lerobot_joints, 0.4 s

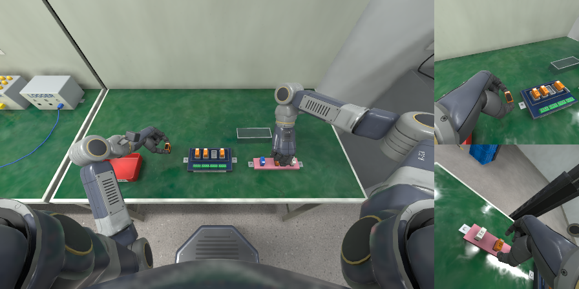R joints 39 78 -102 73 103 -106 -144, 408 -241 66, 0 0 -100, -100 -1 0, 27, tips 15 17 124, 15 76 125, 6 43 75, -10 40 66, -22 39 60. L joints 48 5 -26 117 41 -90 1, 424 185 112, 0 -54 -84, -100 0 0, 11, tips 15 -30 124, 15 -67 125, 7 -45 62, -10 -43 56, -22 -42 51. Torso joints 586. Base. Head 0 57. Camera 103 0 633, 54 0 -84, 0 -100 0
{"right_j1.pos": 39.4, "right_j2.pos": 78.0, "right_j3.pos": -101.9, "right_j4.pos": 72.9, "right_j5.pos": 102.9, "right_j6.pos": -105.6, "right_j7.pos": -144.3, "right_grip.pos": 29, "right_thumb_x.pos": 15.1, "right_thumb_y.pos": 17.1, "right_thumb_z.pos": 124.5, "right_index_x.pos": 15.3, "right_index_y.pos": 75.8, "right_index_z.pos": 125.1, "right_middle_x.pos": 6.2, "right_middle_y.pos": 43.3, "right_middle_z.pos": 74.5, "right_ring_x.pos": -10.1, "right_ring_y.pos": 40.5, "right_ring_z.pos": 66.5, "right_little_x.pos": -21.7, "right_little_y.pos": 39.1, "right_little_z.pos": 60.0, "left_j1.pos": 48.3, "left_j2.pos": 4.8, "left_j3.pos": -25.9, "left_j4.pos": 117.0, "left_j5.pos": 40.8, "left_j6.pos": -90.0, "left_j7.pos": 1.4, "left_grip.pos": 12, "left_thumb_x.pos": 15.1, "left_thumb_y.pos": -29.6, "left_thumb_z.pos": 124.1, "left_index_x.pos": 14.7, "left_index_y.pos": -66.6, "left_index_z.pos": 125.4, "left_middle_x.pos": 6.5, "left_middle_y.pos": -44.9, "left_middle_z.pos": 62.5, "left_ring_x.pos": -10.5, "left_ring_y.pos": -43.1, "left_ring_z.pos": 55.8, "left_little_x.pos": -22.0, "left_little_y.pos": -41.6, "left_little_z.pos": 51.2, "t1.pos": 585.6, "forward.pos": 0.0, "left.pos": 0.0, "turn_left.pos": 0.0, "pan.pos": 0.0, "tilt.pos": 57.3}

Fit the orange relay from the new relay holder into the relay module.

{"right_j1.pos": 38.7, "right_j2.pos": 75.6, "right_j3.pos": -102.9, "right_j4.pos": 70.8, "right_j5.pos": 100.8, "right_j6.pos": -104.0, "right_j7.pos": -145.6, "right_grip.pos": 17, "right_thumb_x.pos": 15.6, "right_thumb_y.pos": 23.6, "right_thumb_z.pos": 123.5, "right_index_x.pos": 15.8, "right_index_y.pos": 70.8, "right_index_z.pos": 124.6, "right_middle_x.pos": 6.2, "right_middle_y.pos": 43.8, "right_middle_z.pos": 74.0, "right_ring_x.pos": -10.1, "right_ring_y.pos": 40.5, "right_ring_z.pos": 65.5, "right_little_x.pos": -21.1, "right_little_y.pos": 39.1, "right_little_z.pos": 59.5, "left_j1.pos": 48.3, "left_j2.pos": 4.8, "left_j3.pos": -25.9, "left_j4.pos": 117.0, "left_j5.pos": 40.8, "left_j6.pos": -90.0, "left_j7.pos": 1.4, "left_grip.pos": 0, "left_thumb_x.pos": 20.3, "left_thumb_y.pos": -68.1, "left_thumb_z.pos": 105.4, "left_index_x.pos": 23.2, "left_index_y.pos": -25.5, "left_index_z.pos": 104.6, "left_middle_x.pos": 6.5, "left_middle_y.pos": -44.9, "left_middle_z.pos": 62.4, "left_ring_x.pos": -10.7, "left_ring_y.pos": -43.4, "left_ring_z.pos": 55.5, "left_little_x.pos": -21.6, "left_little_y.pos": -41.6, "left_little_z.pos": 51.3, "t1.pos": 585.6, "forward.pos": -0.1, "left.pos": 0.0, "turn_left.pos": 0.0, "pan.pos": 0.1, "tilt.pos": 57.3}
